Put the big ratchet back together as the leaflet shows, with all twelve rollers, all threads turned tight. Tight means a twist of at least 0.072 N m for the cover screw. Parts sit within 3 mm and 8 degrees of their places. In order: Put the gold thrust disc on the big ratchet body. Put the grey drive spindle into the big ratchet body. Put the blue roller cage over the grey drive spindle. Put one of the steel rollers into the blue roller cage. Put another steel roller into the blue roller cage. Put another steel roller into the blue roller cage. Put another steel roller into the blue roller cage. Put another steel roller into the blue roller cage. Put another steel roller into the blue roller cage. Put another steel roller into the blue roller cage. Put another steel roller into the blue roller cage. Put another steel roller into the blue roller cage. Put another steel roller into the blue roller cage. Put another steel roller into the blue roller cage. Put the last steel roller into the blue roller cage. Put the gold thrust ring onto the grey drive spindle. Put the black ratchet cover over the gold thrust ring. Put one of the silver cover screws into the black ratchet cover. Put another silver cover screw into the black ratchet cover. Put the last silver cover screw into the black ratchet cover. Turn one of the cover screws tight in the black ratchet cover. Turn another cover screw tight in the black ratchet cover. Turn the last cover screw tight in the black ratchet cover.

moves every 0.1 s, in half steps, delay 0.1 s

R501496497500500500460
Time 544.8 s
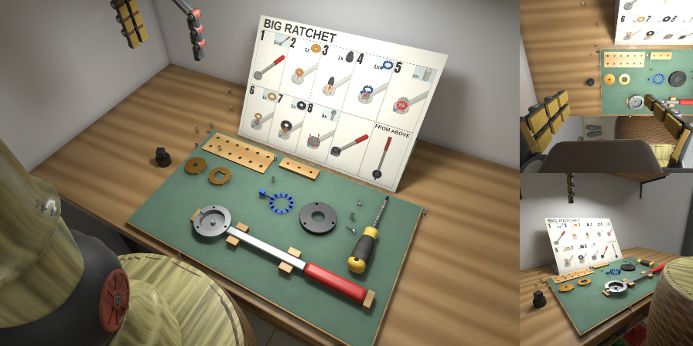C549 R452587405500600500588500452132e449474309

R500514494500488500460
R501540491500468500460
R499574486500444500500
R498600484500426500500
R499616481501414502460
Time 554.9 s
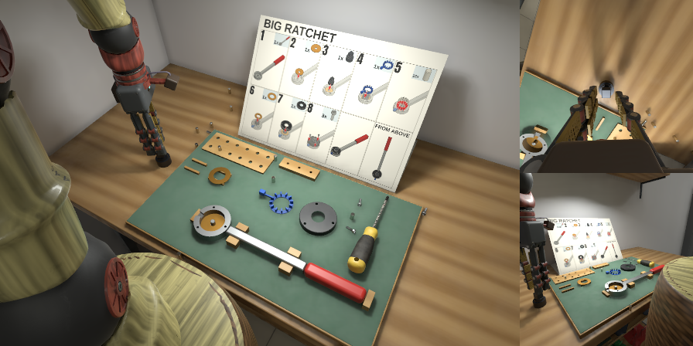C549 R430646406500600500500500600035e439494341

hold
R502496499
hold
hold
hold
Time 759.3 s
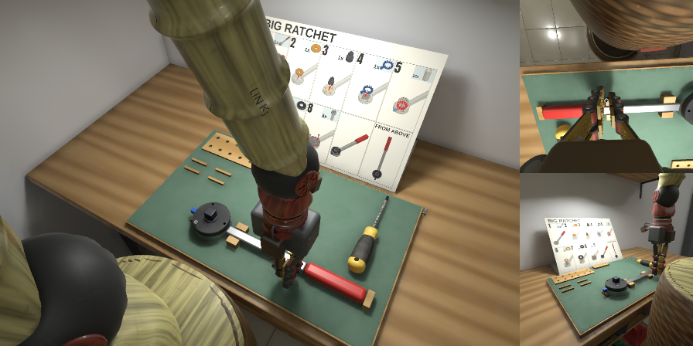C549 R503651322500600499415500553007e470487297

R492474486
R493468488
R494470491
R499478496
hold
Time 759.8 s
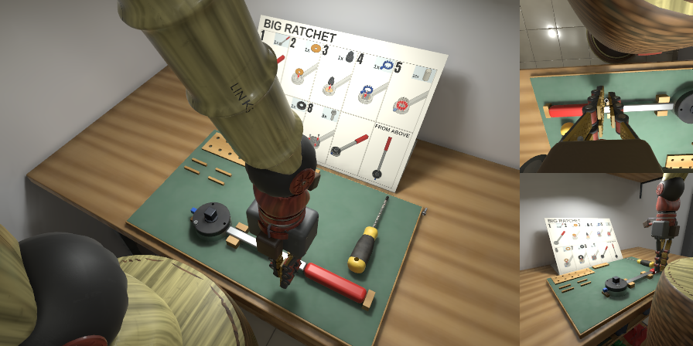C549 R502646320501600500415500553007e464483292

hold
hold
hold
hold
hold
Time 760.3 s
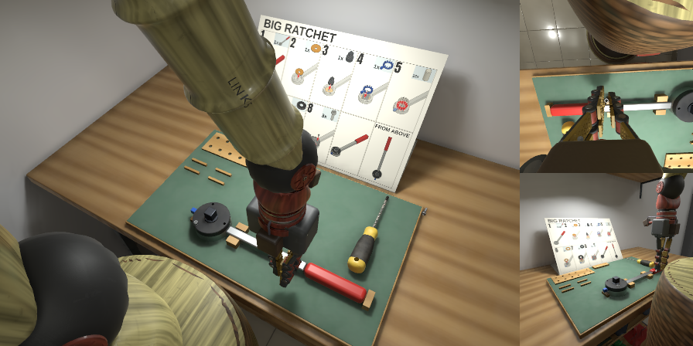C549 R502645320500600500415500552007e463483292

R489486511500494500500
R474476526498486501500
R451476550496472501500
R432486568495460504500
R420492581495454504500
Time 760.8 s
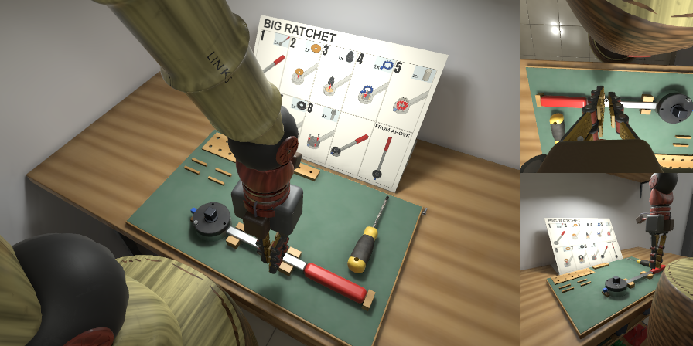C549 R495641327501600497409502541007e459482291

R417494584496452506500
R421494579496454506500
R431498570496458506500
R449508550498470505500
R469516530500482504500
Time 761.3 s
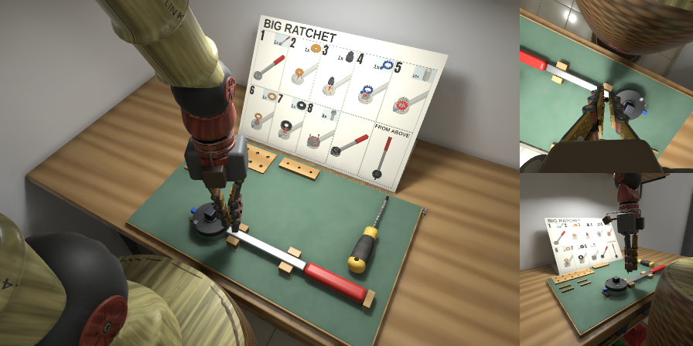C549 R476641346501600492400502503007e456482301

R487514511
hold
hold
hold
hold
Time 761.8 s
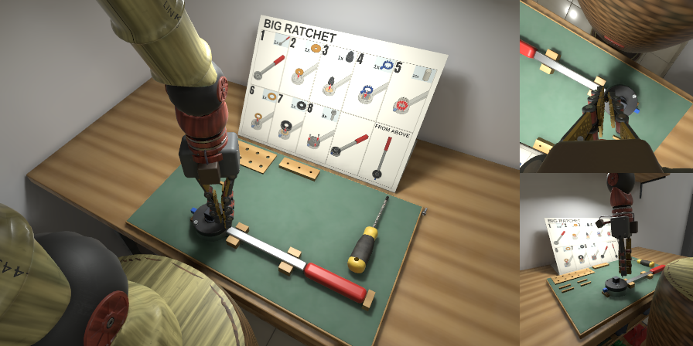C549 R474643349500600492400500499007e456484306

hold
R499500498
R499502496
R499502496
R500502496
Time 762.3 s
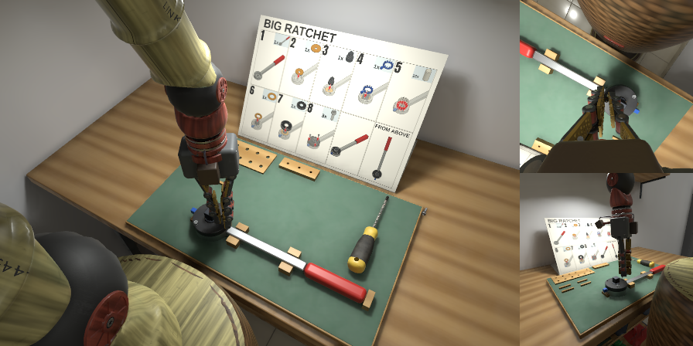C549 R473644349500600492400500499007e456484306

R501504497
R501506497
R501506497
R501506497
hold
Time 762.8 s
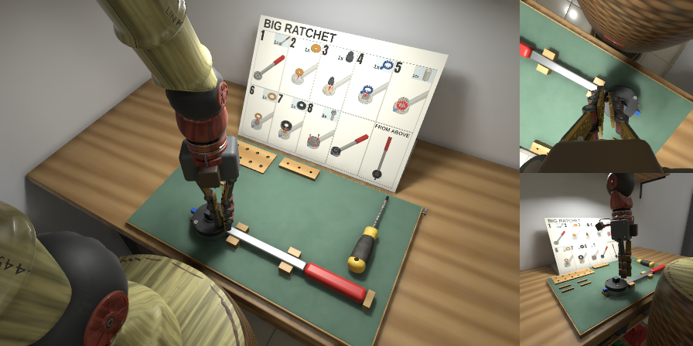C549 R473645349500600492400500499007e457485308

hold
hold
R501492497
R501484497
R500484496
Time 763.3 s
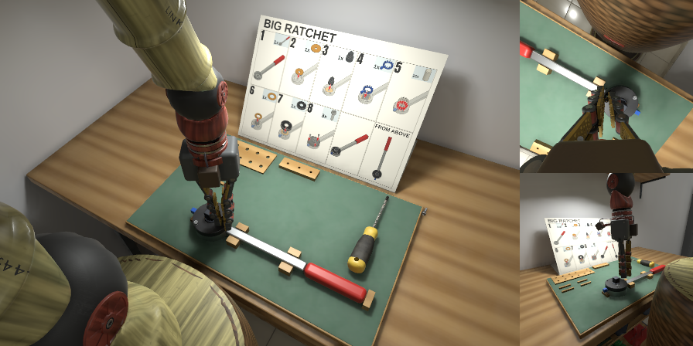C549 R473645349500600492400500499007e457485308

R499490496
hold
hold
hold
R502498495
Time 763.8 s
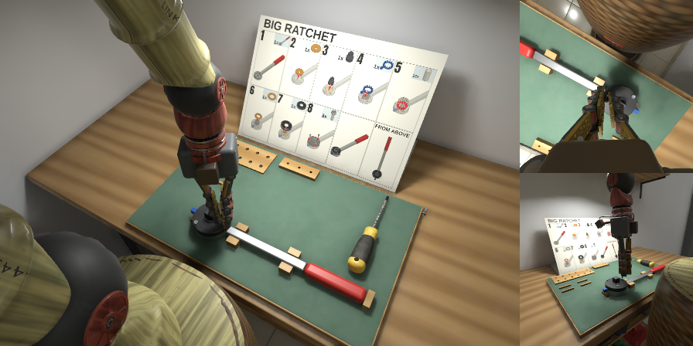C549 R473643349500600492400500499007e456484306

R503500490
R503502490
R502502495
R501504497
R500504500
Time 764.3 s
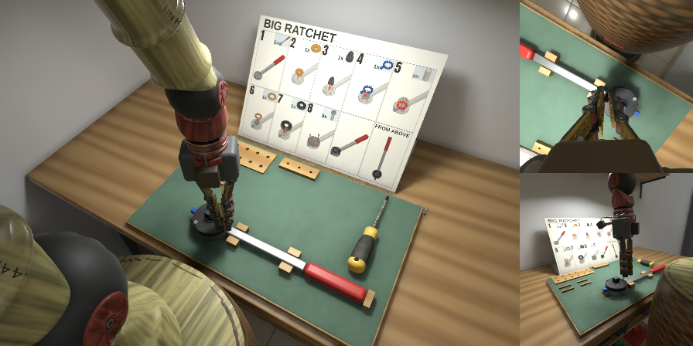C549 R474644348500600492400500499007e457484306

R499506498
R501506497
hold
hold
hold
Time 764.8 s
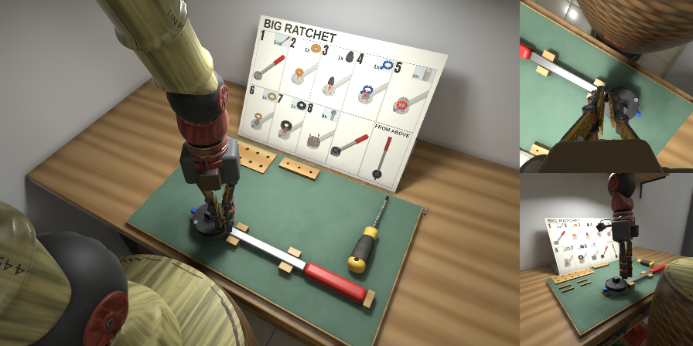C549 R474646348500600492400500499007e457485308

hold
hold
R500498496
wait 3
R502502499
R502506499
R502508499
R502506499
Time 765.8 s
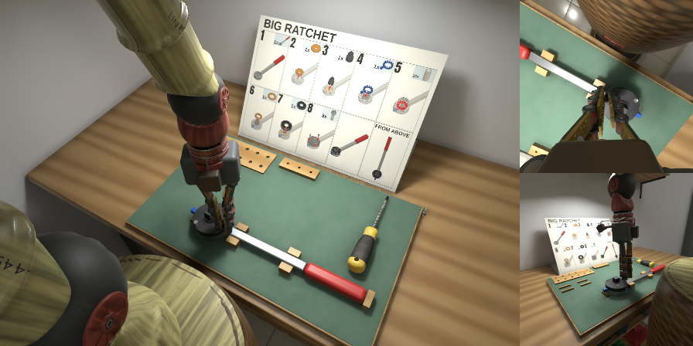C549 R474647348500600492400500499007e458485309

R502504499
R502500499500500500510
R501498497500500500508
hold
hold
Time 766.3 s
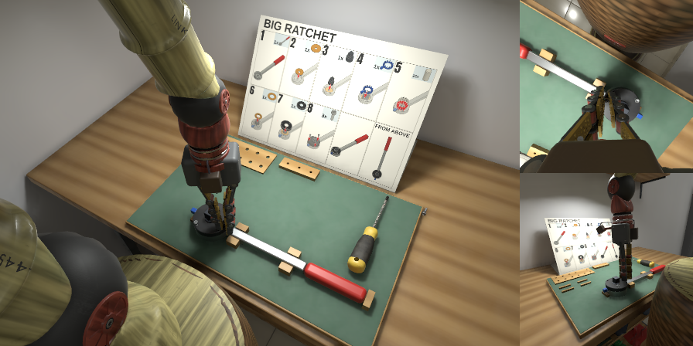C549 R474648348500600492400500499010e458486310

hold
hold
hold
hold
R510482498500498500500
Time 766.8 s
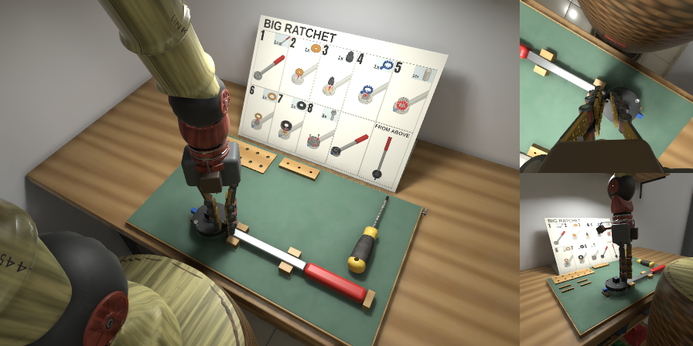C549 R474648349500600492400500499015e458486310

R527468498500494500514
R566470499502482499500
R605482499503470501500
R629496500503462501500
R637498499502460499500
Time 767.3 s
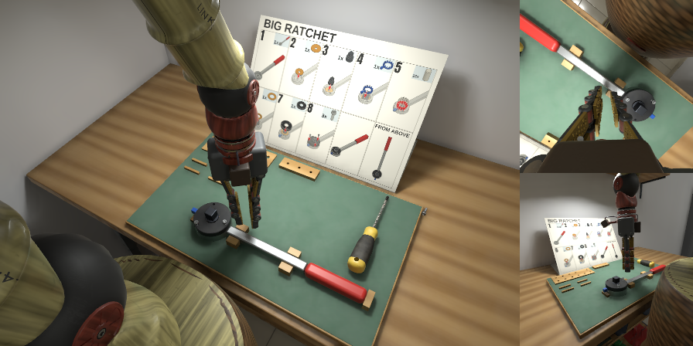C549 R488643349500600493401499484018e461485307

R637498497504460499500
R637496497504460499500
R637498497504460499500
R637498497501460497500
R637498499502460499500
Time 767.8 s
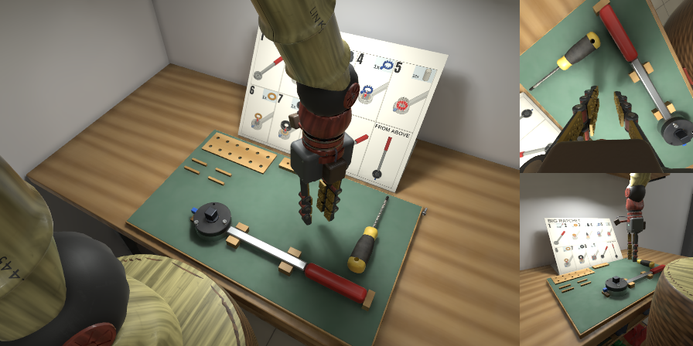C549 R522644349500600497412499452029e477488310

R638498501502458499500
R637500499502458499500
R636498500504460499500
R634498501504460499500
R633502505502460499500
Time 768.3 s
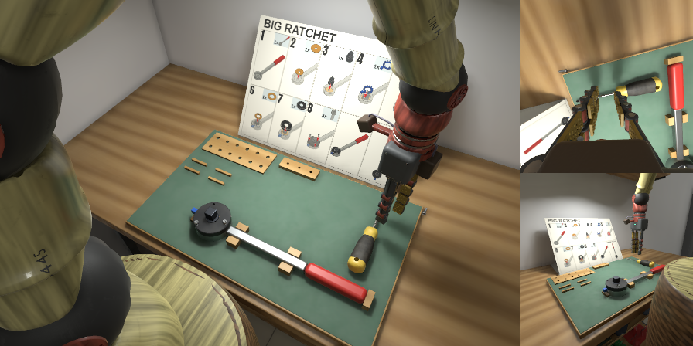C549 R557644349500600499434499425029e496495312

R619522524500468500500
R599540543502478499500
R561550545
R530546533
R507528517
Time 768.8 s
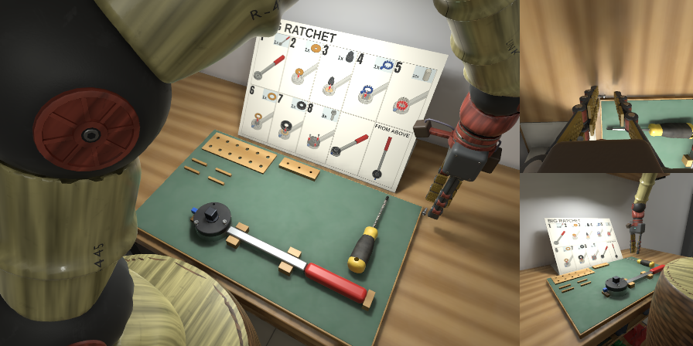C549 R581652357498600500451499413029e515509318

hold
hold
hold
hold
hold
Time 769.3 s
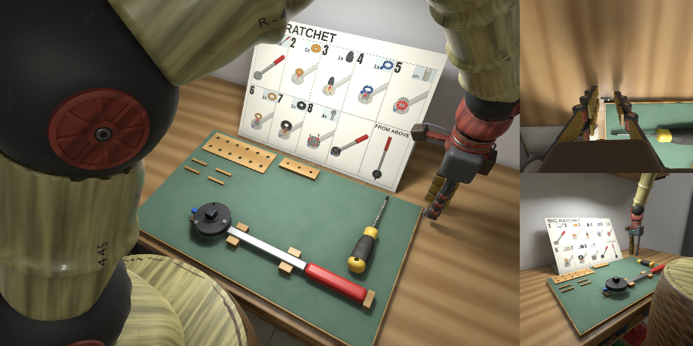C549 R582654358500600500451500413029e517512320

hold
hold
R494494500
hold
hold
hold
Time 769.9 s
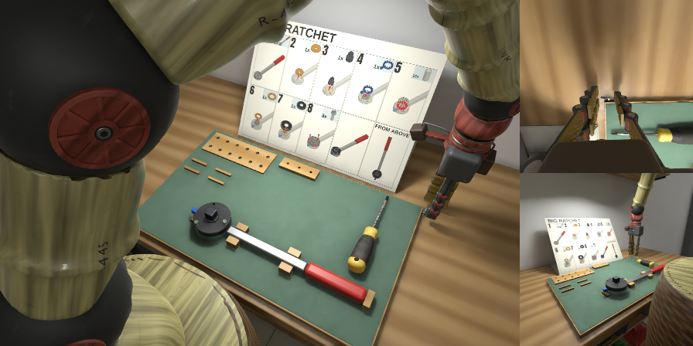C549 R582654358500600500451500413029e516512320

R497502503498512501500
R495506504497520499500
R495510504499518498500
R494510502
R496510500
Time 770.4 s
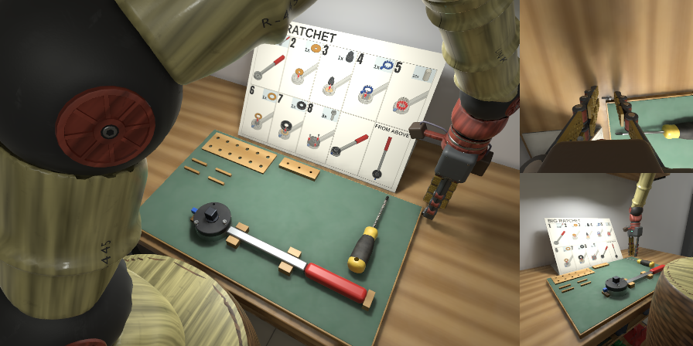C549 R581656359500600499442500418029e517513321

R497510499
R497512499
R497512499
hold
hold
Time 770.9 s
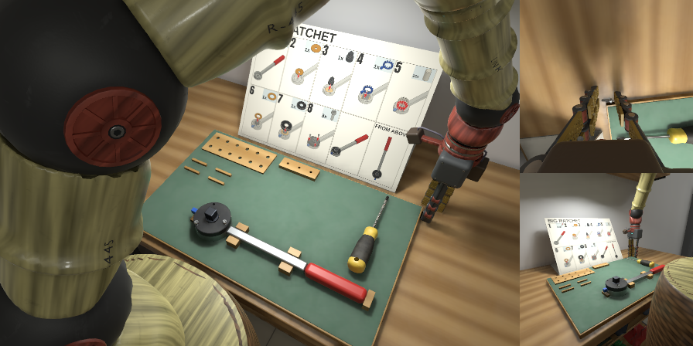C549 R581659359500600500442500419029e518515322

hold
R497502499498500501490
R497502499498500501490
R497504499500500500490
R497504497500500500500
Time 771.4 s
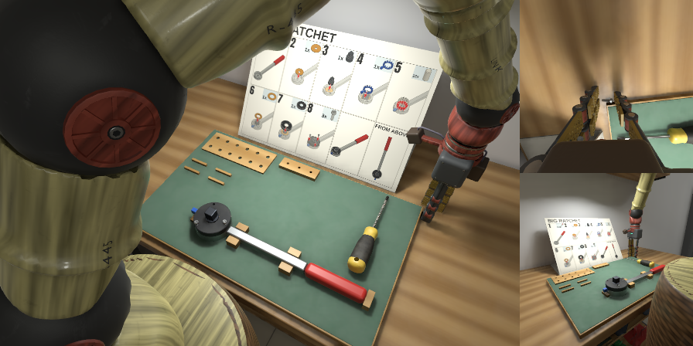C549 R581659359500600500442500419029e518515322

hold
R495502498498500501491
hold
hold
R495502498500500500494
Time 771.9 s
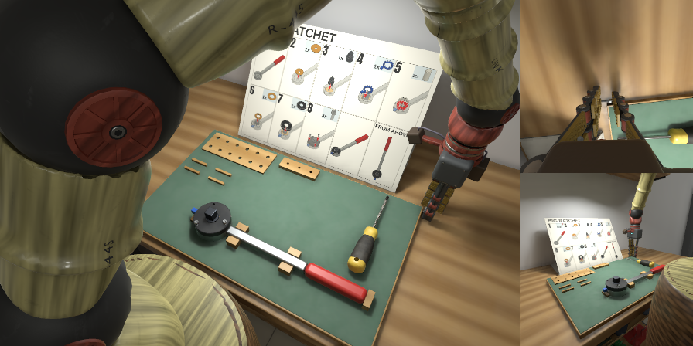C549 R582659359500600500442500419021e518515322

hold
hold
hold
hold
hold
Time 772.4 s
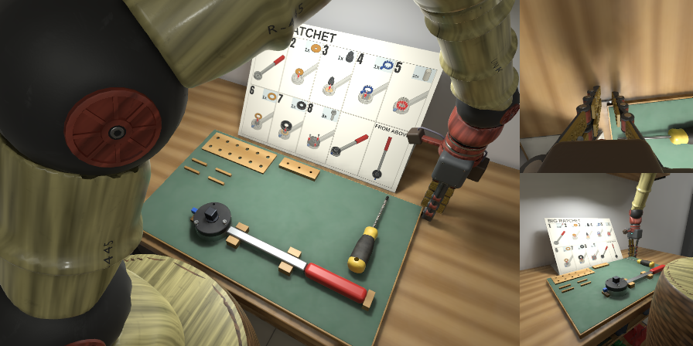C549 R582659359500600500442500419020e518515322

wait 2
R498498494
R502494493
R510492487
R520490486
R527494481
R527498481
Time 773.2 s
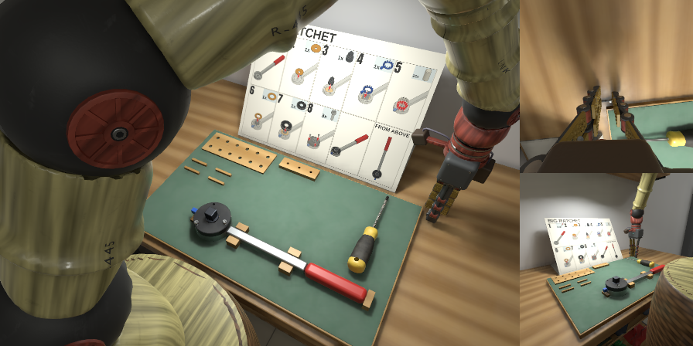C549 R584659358500600500442500419020e519515321

R520502486
R512502491
hold
R499500498500500500510
hold
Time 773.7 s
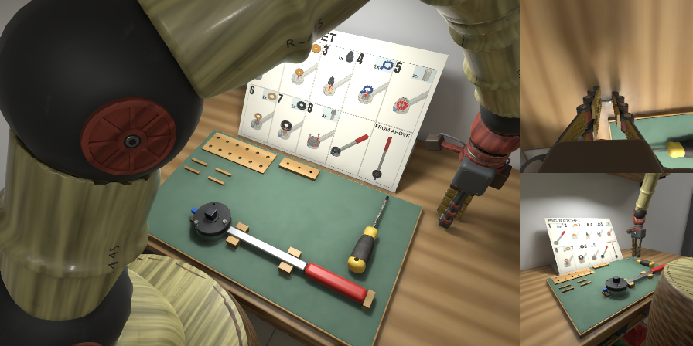C549 R589659355500600500442500419020e522517319

hold
hold
hold
hold
hold
